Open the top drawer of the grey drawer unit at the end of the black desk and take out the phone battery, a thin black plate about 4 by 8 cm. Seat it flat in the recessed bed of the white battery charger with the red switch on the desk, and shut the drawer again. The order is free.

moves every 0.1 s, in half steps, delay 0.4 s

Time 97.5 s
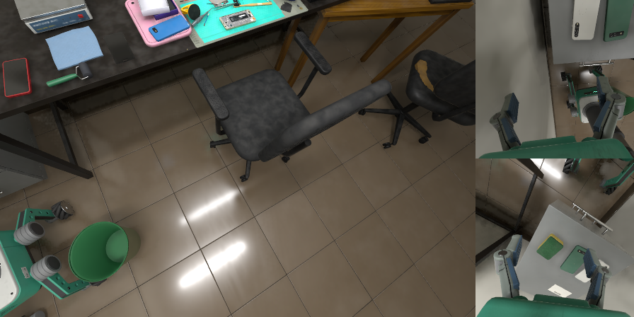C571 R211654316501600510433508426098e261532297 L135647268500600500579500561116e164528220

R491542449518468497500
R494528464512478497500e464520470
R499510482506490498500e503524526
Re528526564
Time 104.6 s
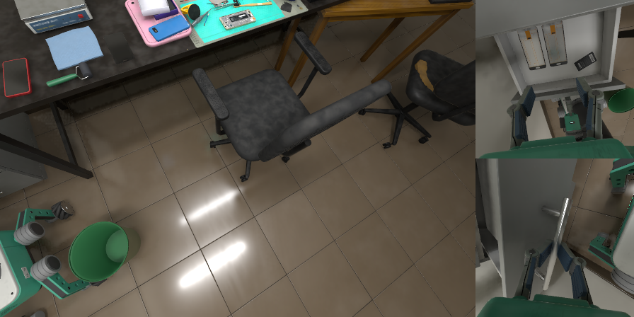C571 R216718234468576556538565434007e253638276 L191671265500600500585500552071e173540233

L546518499502502500500e493538514
L568526498500504500489e528534530
L562522495500504502500e536524528
L540512498e525514517
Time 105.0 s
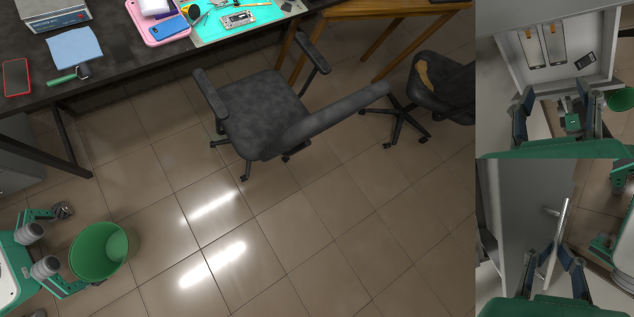C571 R216718234468576556538565434007e253638276 L191671264500600500585500552071e161546230

L520504497e510508509
Le500504502
hold
hold
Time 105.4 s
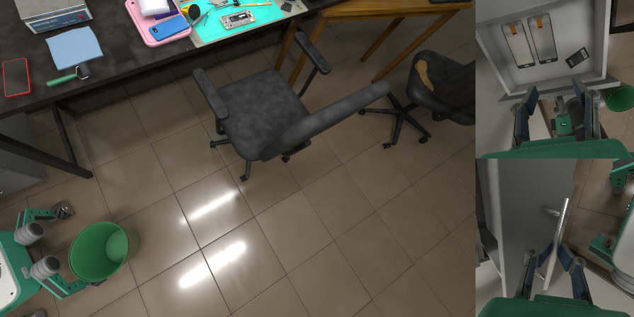C571 R216718234468576556538565434007e253638276 L203676264499600500586501550060e168551235

hold
hold
L502496500
L502494498
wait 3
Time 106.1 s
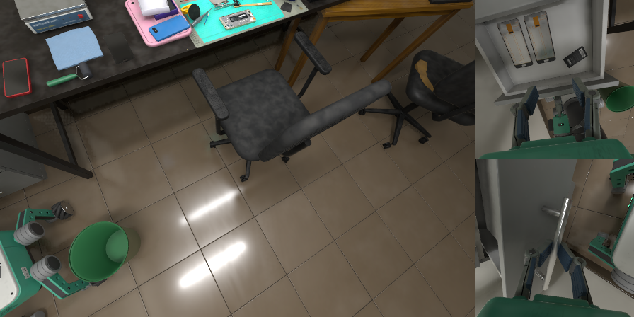C571 R216718234468576556538565434007e253638276 L203677264500600500586500550060e168551235

L506502502500508500500
L508506504500516500500
L510512507500524500500
L512516507500530500500
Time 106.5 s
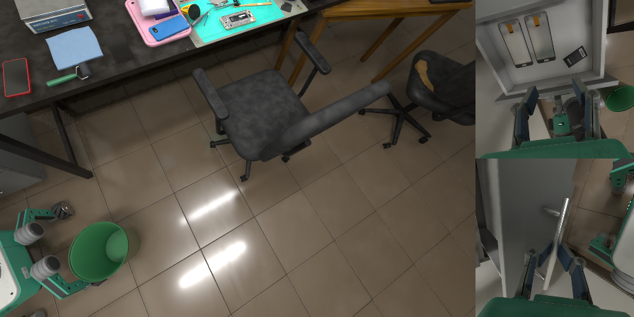C571 R216718234468576556538565434007e253638276 L203676264500600500587500550060e168551235

L514518507500534500500
L514516509500536500500
L512516509500536500500
L514518509500534500500
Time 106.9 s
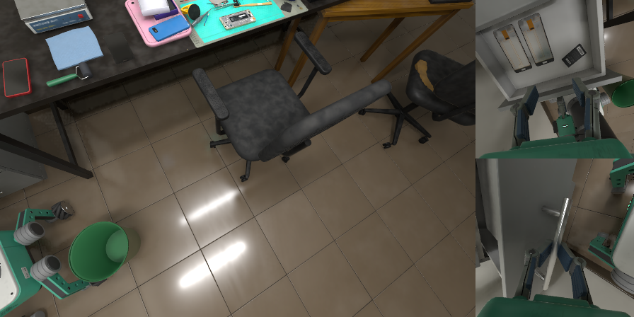C571 R216718234468576556538565434007e253638276 L205679265500600500593500535060e168554236

L514518509500534500500e500532508
L514518507500536500500e498528506
L512516509502536500500e500528506
L512518509502534500500e502526506
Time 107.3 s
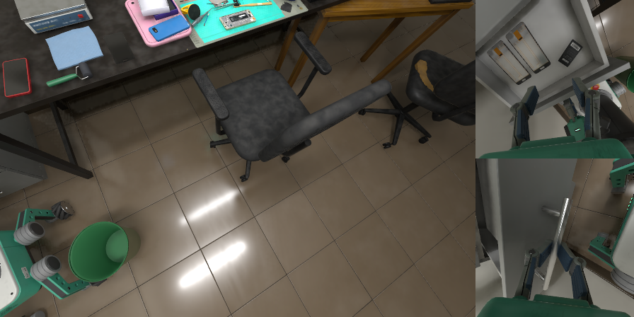C571 R216718234468576556538565434007e253638276 L207683267500600500599500510060e169559238

L512518509500534500500e502528506
L514518507500534502500e504528506
L514516509502534502500
L514518507500534500500
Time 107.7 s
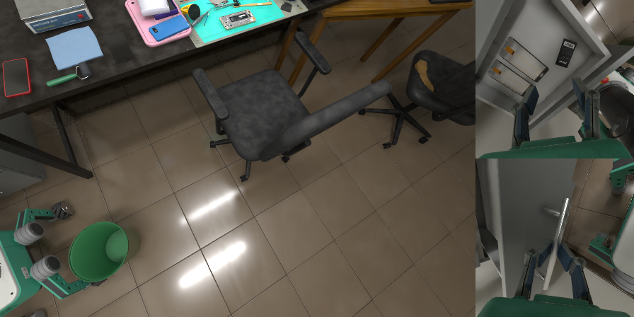C571 R216718234468576556538565434007e253638276 L209688269500600500599500484060e169565240

L516526509500534500500
L521536511500534500500e498554504
Re500498500 L529554512500528500500e498582502
L533568512502518500500e502598500
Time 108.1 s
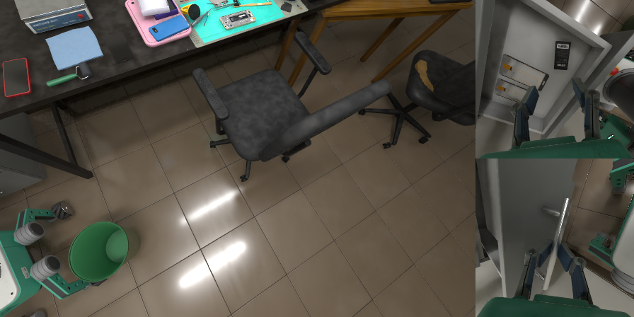C571 R216718234468576556538565434007e253638276 L211692271500600500591500460060e171570241

L531560510502508500500e508580498
L522538505e512554501
L512518503
hold
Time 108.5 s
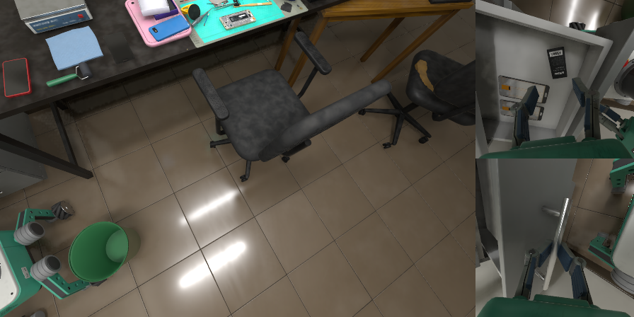C571 R216718234468576556538564434007e253638275 L217704273500600500582500442060e171586242

hold
hold
L502516498e494526494
L502532500e491550487
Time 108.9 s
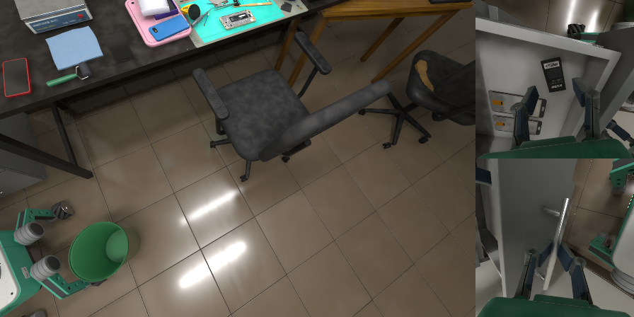C571 R216718234468576556538564434007e253638276 L220709274500600500581500441060e173592242

L502540498e497552488
L502534500e506538494
L502530500e506530494
L502526500
L502522498
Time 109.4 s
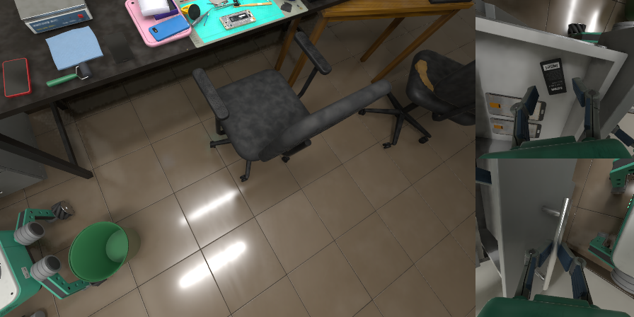C571 R216718234468576556538564434007e253638275 L220714274500600500581500442060e172600240

L502518500
L502510500500502500500
hold
L502506498500500500497
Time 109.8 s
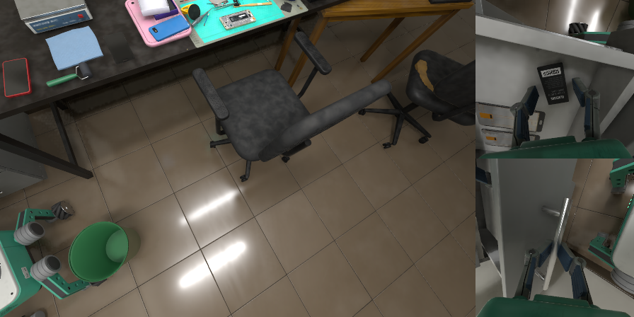C571 R216718234468576556538564434007e253638275 L220721274500600500581500442060e174605240

L502506498500500500509
hold
hold
hold
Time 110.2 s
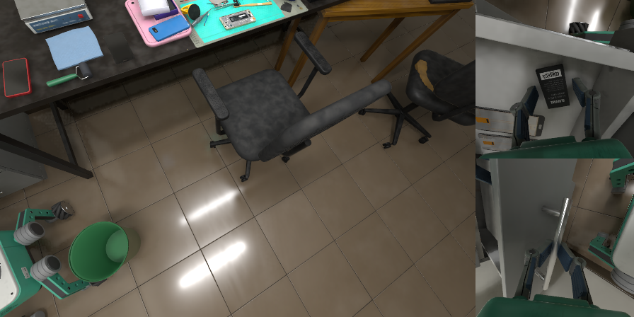C571 R216718234468576556538565434007e253638276 L220722274500600500581500441060e174606239

hold
hold
hold
L502502498
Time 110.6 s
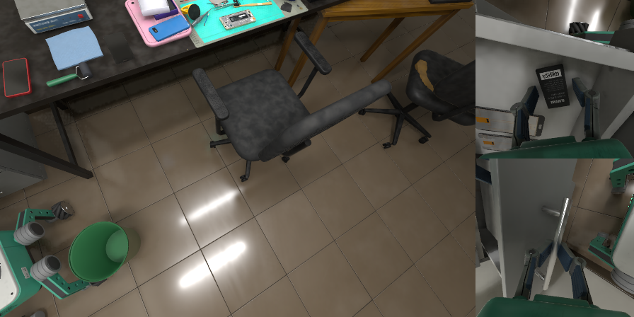C571 R216718234468576556538565434007e253638276 L220722274500600500581500441059e174606240

L502498498500500500490
L502498498500500500490
L502498500500500500470
hold
hold
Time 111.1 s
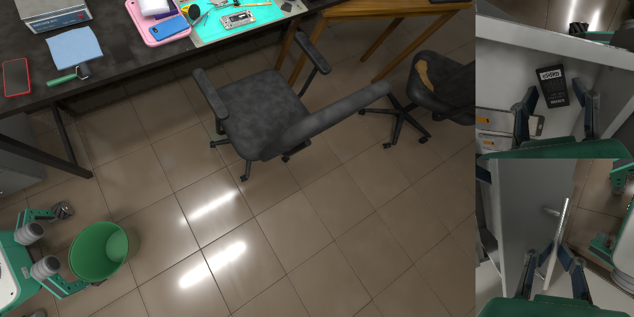C571 R216718234468576556538564434007e253638276 L220722274500600500581500441060e174606240

hold
L500496498
L500478498
L498456500
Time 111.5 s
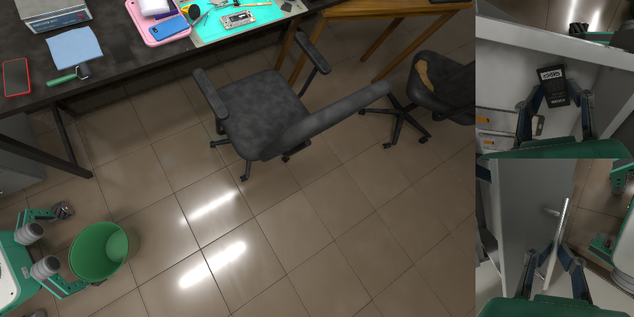C571 R216718234468576556538564434007e253638275 L220722274500600500581500441042e174605240

L492434500e472450500
L486426497
L486436497
L490456497
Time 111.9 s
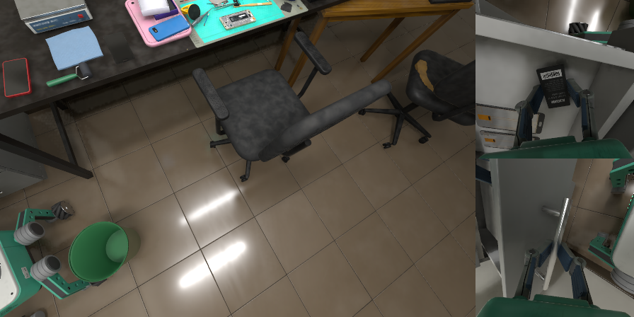C571 R216718234468576556538564434007e253638275 L220718274500600500581500441042e173601240

L496476498
hold
hold
hold
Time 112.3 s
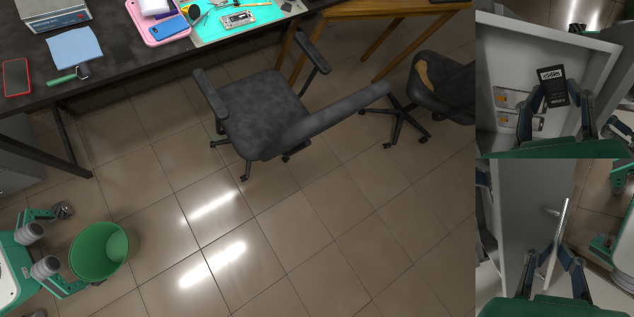C571 R216718234468576556538564434007e253638275 L216705274500600500581500441042e168591240

L493482514
L484464531
L475444549e484478495
R502498502 L471434558e478478491
R493498518 L464428566e482478493
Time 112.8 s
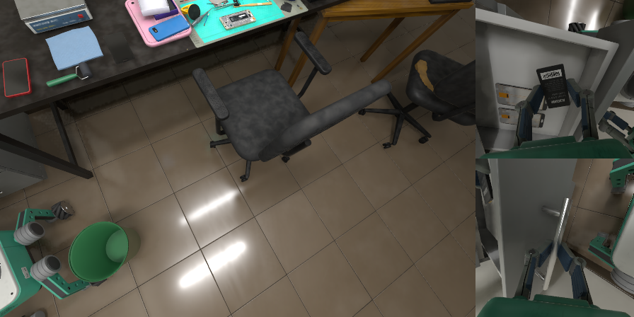C571 R216718234468576556538564434007e253638275 L217704274500600500581500441042e167589240

R482498537 L462428568e488480495
R466498564 L460430570
R457498580e503474546 L458432572
R453498585e505474548 L460440568
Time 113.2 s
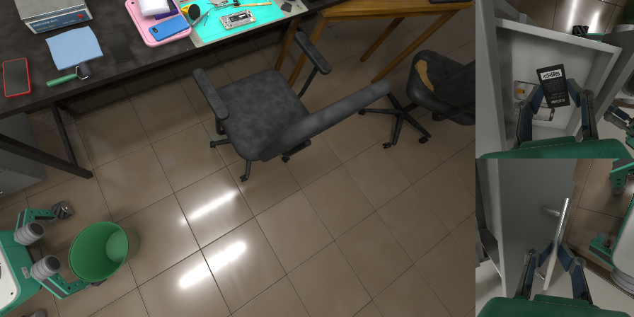C571 R215718234468577555538564433007e253637276 L210691286500600500581500441042e164584239

R453498585e504474542 L462444564
R453498585e504472540 L471456548
R453498585e504474536 L480470533
R453498585e506476532 L491484516
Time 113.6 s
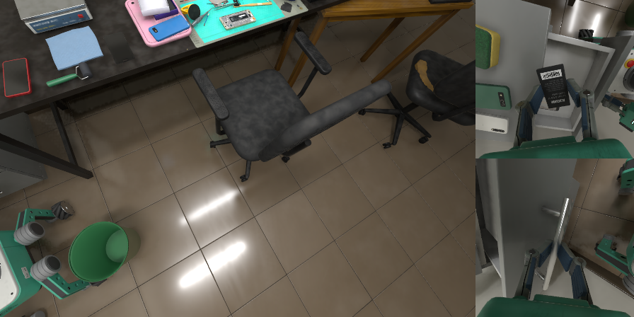C571 R209718246468577555538564433007e253632284 L202678299500600500581500441042e163580238

R453496584e506478528 L498492506
R455496580e505482522
R460496572e503484518
R469496554e503490512
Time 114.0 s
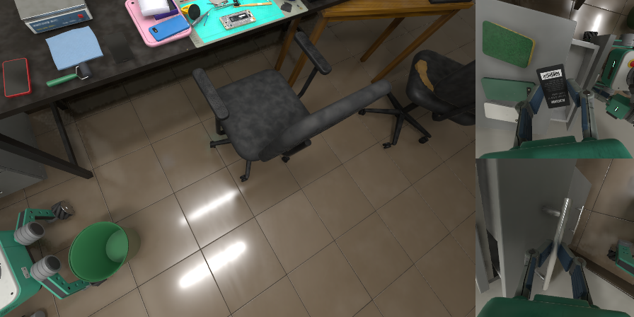C571 R199718263468577555538564433007e254627291 L196671309500600500581500441042e165580239

R480496539
R484496529
R487496523
R493496514
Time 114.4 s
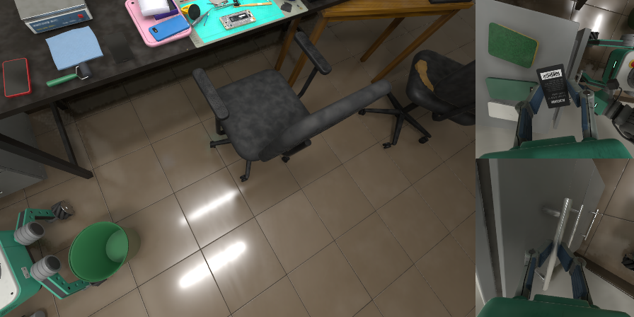C571 R190719279468577555538564433007e255624295 L196670309500600500581500441042e165580239

hold
hold
R500496504502498500527
hold
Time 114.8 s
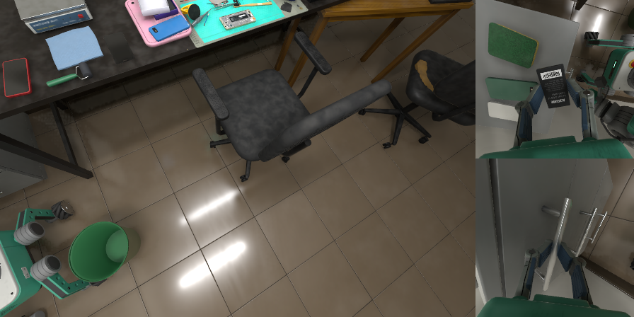C571 R187719284468577556538564433007e255623296 L196670309500600500581500441042e165580239

hold
hold
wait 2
R505488490
R513474475
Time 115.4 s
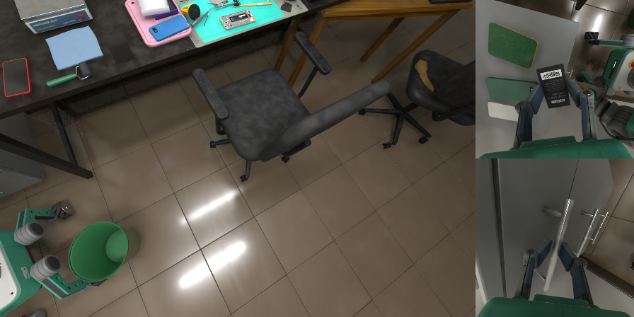C571 R187718285468577556538564434033e255623296 L196670309500600500581500441042e165580239

R524458463
R532446462500496498500e503474522
R544434472498488494506e510462539
R553424487499480490500e517444553
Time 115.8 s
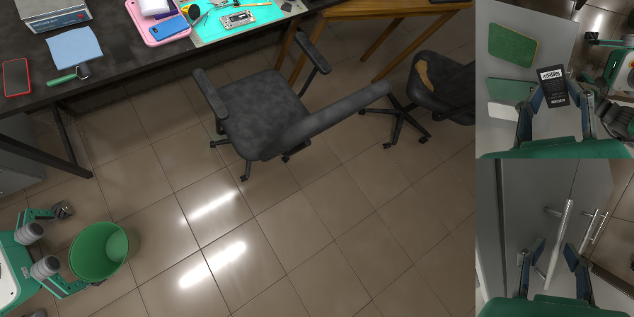C571 R188716283468577556539564434034e254622297 L196671309500600500581500441042e165580239

R560418501499474488512
R564416510497470486500
R565416516497468484518e540408566
R565416518497468482500e547408561
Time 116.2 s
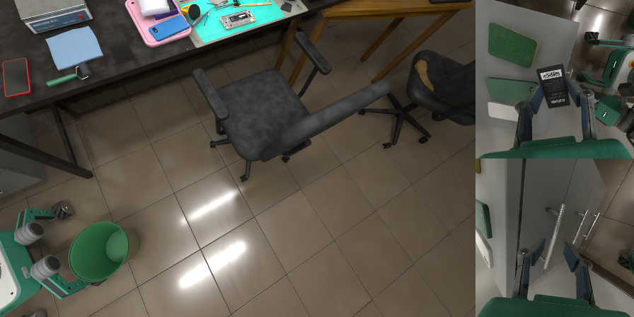C571 R197703277466578552546562437034e256613304 L196671309500600500581500441042e165580239

R565414516497466482506e551406553
R565414516497466482500
R563414518497468482506
R561414519497468484500
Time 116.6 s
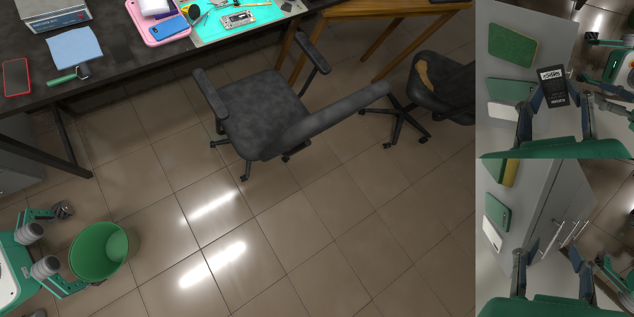C571 R210686279464583542566555449052e264594318 L196671309500600500581500441042e165580239

R559414521497466484506e579394526
R557414521497466482500e587396519
R555412523497466482504
R555412523497468484500
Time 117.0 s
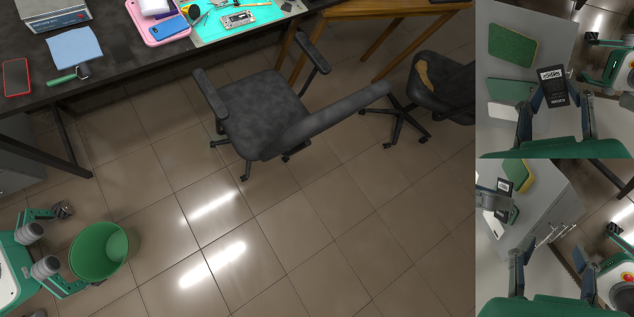C571 R223668283465588532582546466064e277572326 L196671310500600500581500441042e165580239

R553412525497468484504
R549412527497466482500e605406478
R546410531497466482504e610420472
R544410531497468484500e612438470
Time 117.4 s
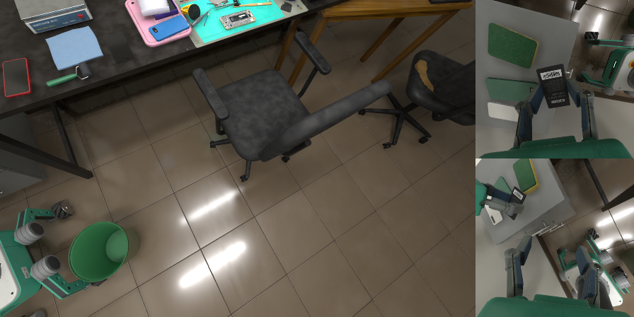C571 R237648289469593521594534489077e296550328 L196670310500600500581500441042e165580239

R544410531497468484504e610460472
R542410532497466484500e603482478
R542410532497466484504e593496481
R542410532497466482500e581506485
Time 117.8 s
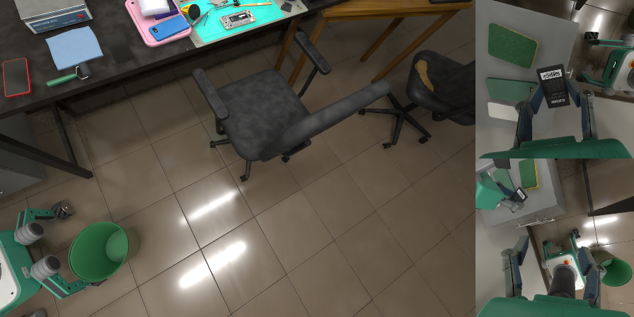C571 R247630296476596512597522512085e319533322 L196671310500600500581500441042e165580239

R542410532497466482505e569510488
R542410532497466484500
R542410532497468484503
R540414532497468484500
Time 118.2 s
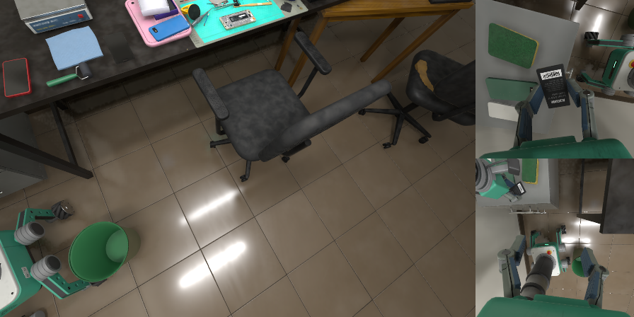C571 R256612303486599505593512535094e340530318 L196671310500600500581500441042e165580239

R533426526497472486500
R525446517499480488500
R515466511500488492500
R506482504
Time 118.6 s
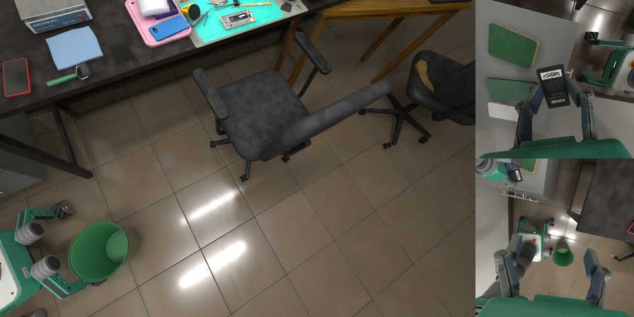C571 R264596309494600501585504553098e351532314 L196670310500600500581500441042e165580239

hold
hold
hold
R498498496500500500503
